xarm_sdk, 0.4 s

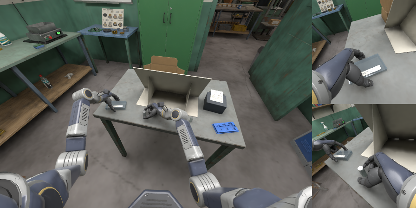R 559 88 28, -9 80 -59, 99 11 -1, 23, tips 15 20 124, 15 73 125, 6 44 74, -10 40 66, -21 39 60. L 637 296 20, 2 -37 -93, -100 -7 0, 84, tips 15 3 124, 24 -96 125, 6 -96 126, -10 -40 66, -21 -39 60. Base. Camera 114 4 594, 68 2 -73, 3 -100 0
right.set_servo_cartesian([558.8, 88.5, 28.4, -179.3, -53.9, 95.9])
right.set_gripper_position(207)
right.move_thumb(14.7, 20.2, 124.4)
right.move_index(15.0, 73.4, 125.3)
right.move_middle(6.0, 43.7, 74.4)
right.move_ring(-9.7, 40.2, 66.0)
right.move_little(-21.4, 39.3, 59.8)
left.set_servo_cartesian([637.4, 295.9, 20.2, 179.7, -21.6, -85.7])
left.set_gripper_position(744)
left.move_thumb(15.1, 2.7, 124.3)
left.move_index(24.1, -96.3, 125.2)
left.move_middle(6.1, -96.3, 125.5)
left.move_ring(-9.6, -40.3, 65.7)
left.move_little(-21.3, -39.4, 59.6)
base.move(0.0, 0.0, 0.0)

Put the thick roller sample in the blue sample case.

right.set_servo_cartesian([558.8, 88.0, 28.4, -179.3, -53.9, 95.8])
right.set_gripper_position(131)
right.move_thumb(14.7, 26.6, 124.4)
right.move_index(15.0, 68.9, 125.3)
right.move_middle(6.0, 43.7, 74.7)
right.move_ring(-9.8, 40.6, 66.3)
right.move_little(-21.5, 39.5, 59.9)
left.set_servo_cartesian([637.5, 295.6, 20.6, 180.2, -21.7, -85.8])
left.set_gripper_position(530)
left.move_thumb(15.0, -10.3, 124.3)
left.move_index(24.1, -82.8, 125.2)
left.move_middle(6.1, -84.3, 125.5)
left.move_ring(-9.7, -40.4, 66.2)
left.move_little(-20.6, -39.5, 59.4)
base.move(-0.2, -0.2, 0.0)
